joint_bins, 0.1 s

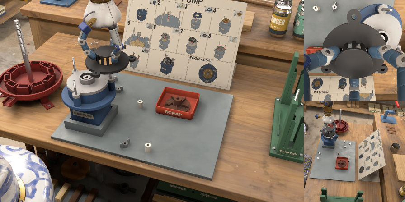R joints 22 14 11 101 -3 64 -68, 479 -93 1059, 1 -1 -100, 52 85 0, 52, tips 0 -34 146, 29 17 146, -29 17 146. Torso joints 537. Base. Camera -247 -452 1530, 75 24 -62, 31 -95 1

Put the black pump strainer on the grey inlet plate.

122 125 131 132 128 127 137 67 128 128 128 128 128 128 128 128 128 128 128 128 128
